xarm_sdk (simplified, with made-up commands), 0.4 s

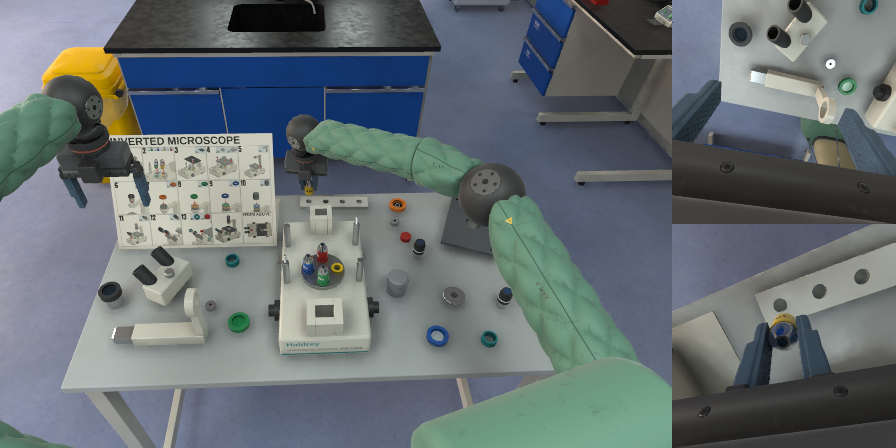R 996 212 86, 20 -4 -98, -16 -99 1, 24. L 670 586 338, 0 0 -100, 0 -100 0, 110. Camera -24 206 950, 71 -5 -71, -6 -100 2
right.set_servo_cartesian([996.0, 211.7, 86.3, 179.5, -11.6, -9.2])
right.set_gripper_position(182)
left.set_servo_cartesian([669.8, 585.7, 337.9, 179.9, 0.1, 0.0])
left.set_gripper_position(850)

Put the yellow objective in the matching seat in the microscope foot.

right.set_servo_cartesian([914.0, 195.6, 159.5, 179.0, -8.4, 19.4])
right.set_gripper_position(99)
left.set_servo_cartesian([668.7, 585.0, 338.9, 180.0, 0.0, 0.0])
